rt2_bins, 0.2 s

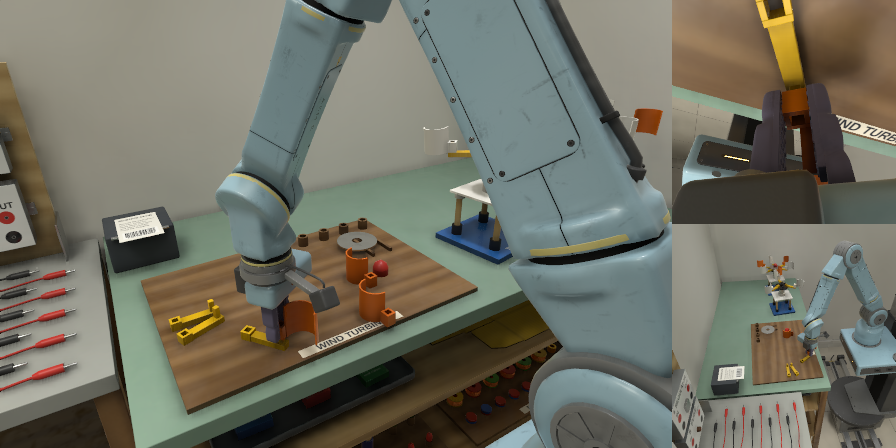R 424 141 43, -1 0 -100, 59 -81 0, 15. Base. Camera -38 291 417, 80 -43 -42, -48 -87 -3

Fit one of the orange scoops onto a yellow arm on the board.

0 128 128 124 128 128 128 227 128 128 128
